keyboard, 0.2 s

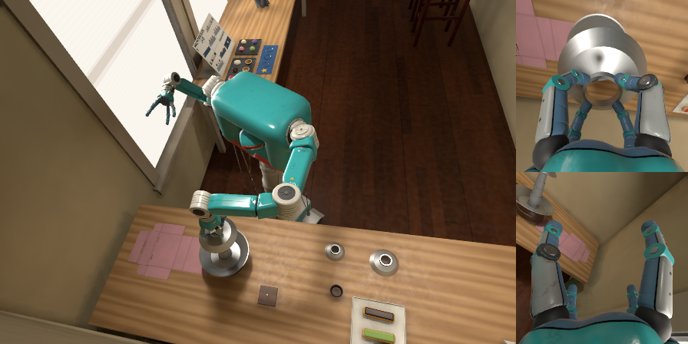R -631 1009 1073, -18 18 -97, -98 2 18, 126, tips 0 -73 123, 72 0 123, 0 72 123, -72 0 123. L -333 1099 491, -4 100 -2, 74 4 67, 49, tips 0 32 123, 31 0 122, 0 -31 123, -32 0 123. Base. Camera 1456, -12 82 56, 99 15 0

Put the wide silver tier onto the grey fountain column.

L> a20 f16 s1 i1 e2 l2 x15
